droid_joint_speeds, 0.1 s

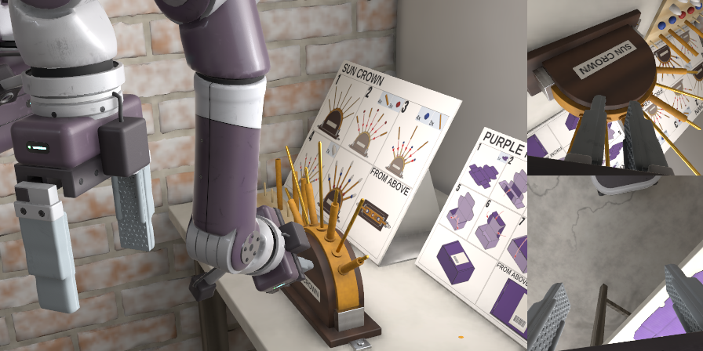R joints -17 20 18 127 0 16 17, 334 -106 1074, 0 0 -100, 0 100 0, 94. L joints -17 68 41 80 99 -58 -49, 340 300 887, 4 86 -50, -51 45 73, 21. Torso joints 873. Base. Camera 653 -516 1317, -37 86 -34, 92 38 -5

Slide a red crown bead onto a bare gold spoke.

[0.00, 0.00, 0.00, 0.00, 0.00, 0.00, 0.00, 0.00, 0.58, -0.30, 0.65, 0.22, -1.03, 0.05, 1.34, 0.74, 0.000, 0.000, 0.000, 0.00]
